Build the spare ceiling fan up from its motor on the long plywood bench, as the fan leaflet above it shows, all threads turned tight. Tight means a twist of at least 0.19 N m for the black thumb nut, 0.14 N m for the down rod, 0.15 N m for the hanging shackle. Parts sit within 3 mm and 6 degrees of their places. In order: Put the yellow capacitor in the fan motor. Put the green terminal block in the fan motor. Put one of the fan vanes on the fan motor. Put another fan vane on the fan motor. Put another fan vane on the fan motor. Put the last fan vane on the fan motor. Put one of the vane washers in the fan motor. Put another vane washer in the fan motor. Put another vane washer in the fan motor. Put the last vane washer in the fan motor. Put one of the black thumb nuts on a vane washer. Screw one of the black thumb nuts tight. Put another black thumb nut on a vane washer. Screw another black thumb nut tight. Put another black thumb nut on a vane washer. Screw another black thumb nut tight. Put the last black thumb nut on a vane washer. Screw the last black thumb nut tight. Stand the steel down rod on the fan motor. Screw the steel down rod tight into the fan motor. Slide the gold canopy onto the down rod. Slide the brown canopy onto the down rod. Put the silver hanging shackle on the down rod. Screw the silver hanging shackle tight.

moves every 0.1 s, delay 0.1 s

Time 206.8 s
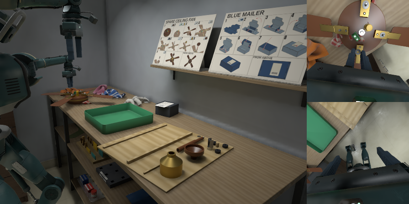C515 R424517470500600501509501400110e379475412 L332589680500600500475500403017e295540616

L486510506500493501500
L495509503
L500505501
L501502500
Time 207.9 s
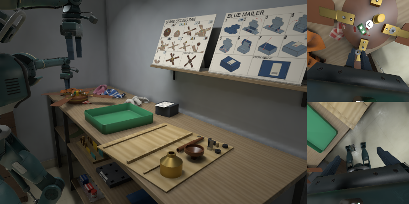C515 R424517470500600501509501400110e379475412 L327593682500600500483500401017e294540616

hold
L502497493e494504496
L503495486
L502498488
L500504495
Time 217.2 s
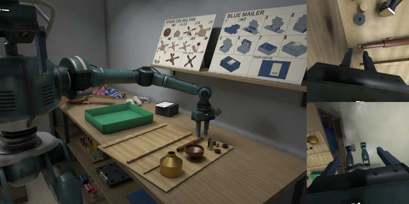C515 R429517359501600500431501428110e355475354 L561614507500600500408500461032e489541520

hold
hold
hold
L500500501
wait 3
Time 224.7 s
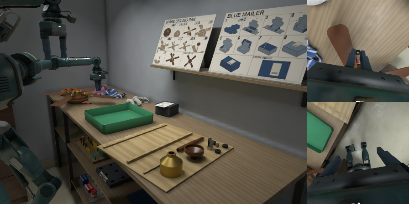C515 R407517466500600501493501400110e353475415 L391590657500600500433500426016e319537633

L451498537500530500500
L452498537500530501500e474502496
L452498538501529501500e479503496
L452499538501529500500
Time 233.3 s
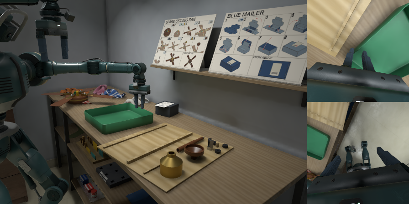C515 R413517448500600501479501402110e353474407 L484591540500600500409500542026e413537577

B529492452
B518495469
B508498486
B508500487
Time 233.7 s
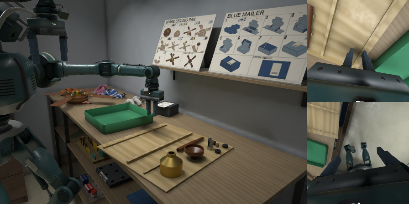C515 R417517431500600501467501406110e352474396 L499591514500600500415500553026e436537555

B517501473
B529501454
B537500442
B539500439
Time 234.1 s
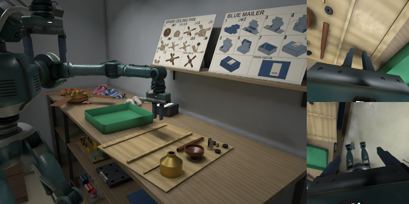C515 R419517418501600501456501410110e350474391 L510591491500600500422500563026e453537539

B536500444
B529500455
B518500472
hold
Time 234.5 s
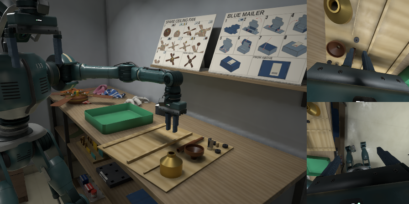C515 R421517401500600501445501417110e349474384 L521591461500600500431500573026e470537517

hold
hold
hold
hold
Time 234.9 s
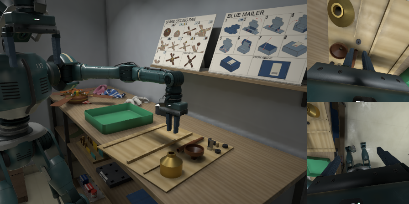C515 R420516402501600501445501417110e349474384 L520591462500600500431500572026e470537517

hold
hold
L499511500500500500514
L499523500
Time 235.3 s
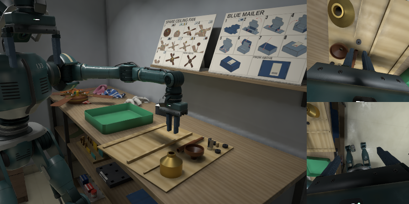C515 R420517402501600501445501417110e349474384 L520592462500600500431500573026e470538517

L499534501
L500539501
L499537500
L499530500
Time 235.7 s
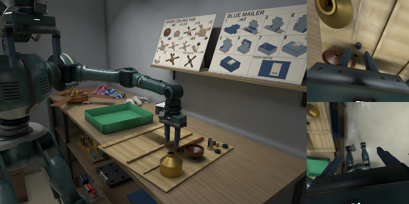C515 R420517402501600501445501417110e349474384 L520606462500600500431500572040e470543517

L500517500
hold
hold
hold
hold
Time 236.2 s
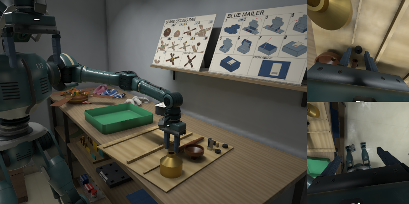C515 R420517402501600501445501417110e349474384 L520612462500600500431500573040e469547517

hold
L499500501
hold
hold
L500500500
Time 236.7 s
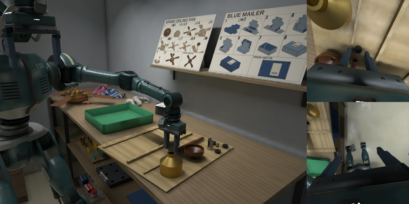C515 R420517402501600501445501417110e349474384 L520612462500600500431500573040e469547517

hold
L500501500
L500507500
L500514501
L500515501
L500511500
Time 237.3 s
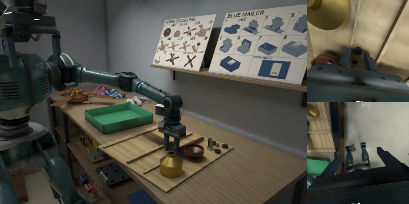C515 R420517402501600501445501417110e349474384 L520616463500600500431500573040e469549517

L500506499
hold
hold
L500499501500500500460
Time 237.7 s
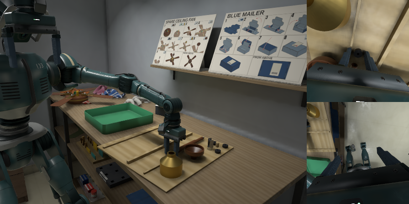C515 R420517402501600501445501417110e349474384 L520618462500600500431500573040e469550516

hold
L500500500
hold
hold
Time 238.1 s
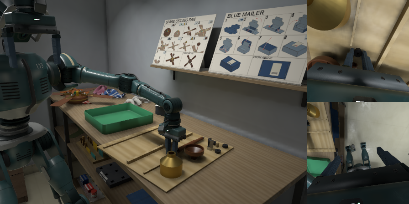C515 R420517402501600501445501417110e349474384 L520618463500600500431500573024e469550516

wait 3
L500501500
hold
hold
L500484500e501489504
L500466500e502481507
L500450500e503477506
L499447500e502477504
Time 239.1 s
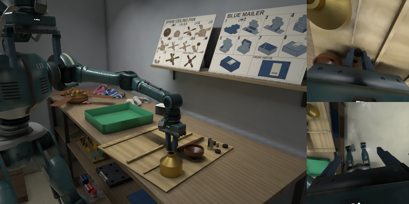C515 R420517402501600501445501417110e349474384 L520611463501600500431500573024e470546518

L500452500e501479502
L500463500e501483500
L500480501
hold
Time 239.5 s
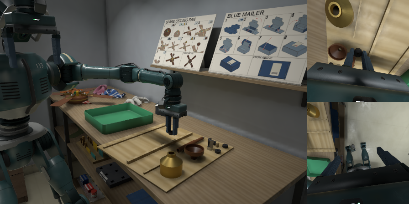C515 R420517402501600501444501417110e349474384 L520590463500600500431500573024e470537519

L500500500
hold
B499500501
B493500510
B483499527
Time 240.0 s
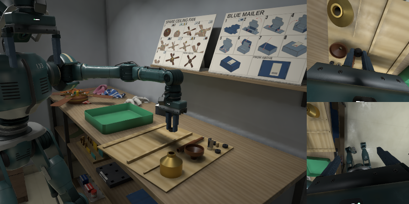C515 R420517402501600501445501417110e349474384 L519589463500600500431500572024e470537519

B472498545
B465497558
B462497562
B464497559
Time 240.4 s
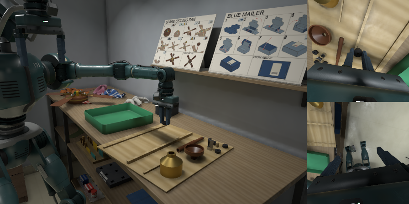C515 R420517416500600501455501411110e351474390 L511590488500600500423500564024e456537538

B470498549
B479499534
B490500516
B493501512
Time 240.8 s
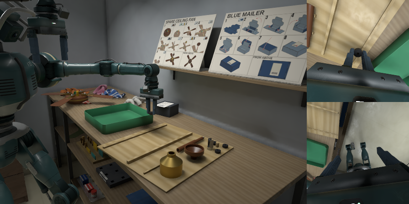C515 R417516433501600500468501405110e353474397 L497589518500600500415501552024e434537559

B486503525
B474505544
B465507558
B461507562
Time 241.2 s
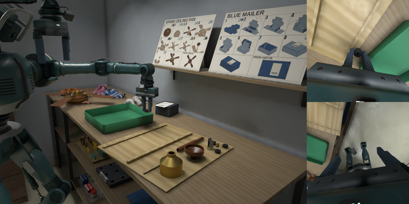C515 R416517442500600501475501403110e354474402 L489590532500600501411499546024e424537569

B464507559
B471506548
B481504532
hold
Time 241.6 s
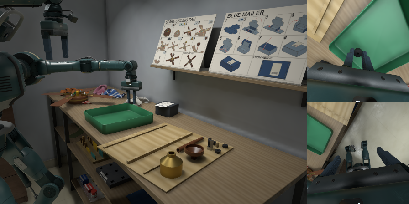C515 R408516467500600501493501400110e355474416 L464589569500600500404501529024e391537594

hold
hold
hold
hold
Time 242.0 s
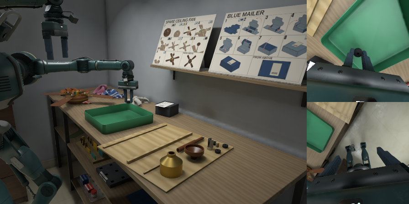C515 R408517467500600501494501400110e355474416 L463590570500600500404500528024e392537594

hold
hold
L488500514500495500500
L474499529500490500500
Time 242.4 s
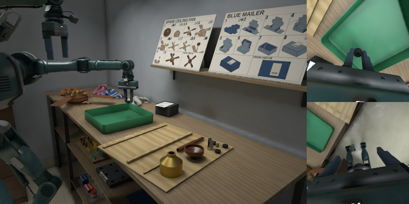C515 R408517468500600501494501400110e355474416 L463590570500600500404500528024e391537594

L463499542500485500500
L458499547500483500500
L455498550500483500500
L454498550500483501500
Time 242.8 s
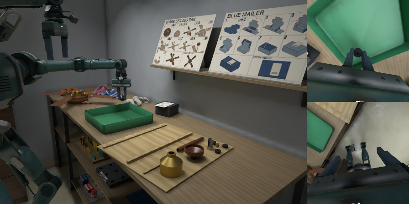C515 R408517468500600501494501400110e355474416 L446589588501600500400501506024e373537616

L454499550500482501500
L455500550500482501500
L455499550500482501500
L455499549500482501500
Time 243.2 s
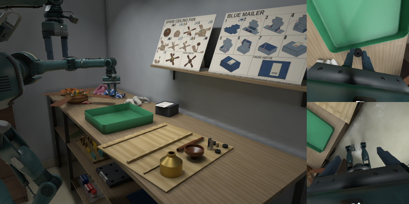C515 R408517468500600501494501400110e355474416 L429589607501600501401501483024e357538626

L455499549500482500500
L455499550500483500500
L455498550500483500500
L455499549500482501500
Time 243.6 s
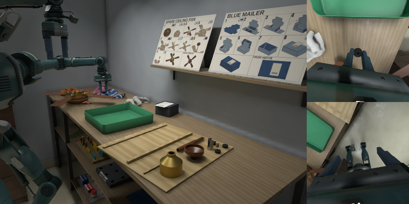C515 R408517468500600501494501400110e355474416 L408588630501600500411501455024e330536633

Re500500500 L455499549500482501500e460501501
L455499549500482500500
L455499549500483500500
L455499549500483500500
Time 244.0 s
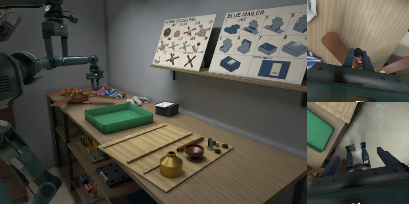C515 R408517468500600501494501400110e355474416 L388588651500600500426500433024e314536633

L455499549500482500500
L455499549500482500500
L455499549500483501500
L457500547500483501500e492502498
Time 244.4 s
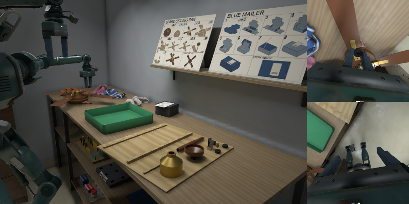C515 R408517468500600501494501400110e355474416 L369587672501600499446500416024e306535631

L461502542501485500500e497503500
L467504537501487500500
L474506530501489500500
L481509522500492500500
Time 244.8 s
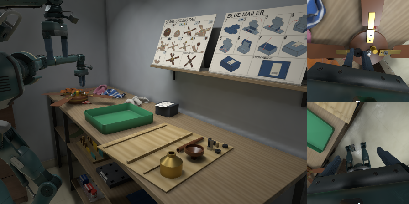C515 R408517468500600501494501400110e355474416 L353588689500600500465500406024e306536632

L489510512500496501500
L497509504
L501506500501500500500
hold
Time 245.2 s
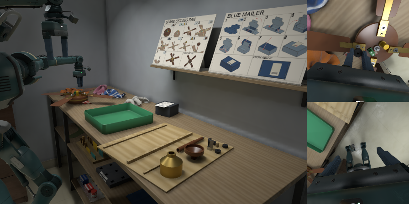C515 R408517468500600501494501400110e355474416 L349591694500600500470500405024e307537632

L500500500
hold
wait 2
L501499500
L502499500
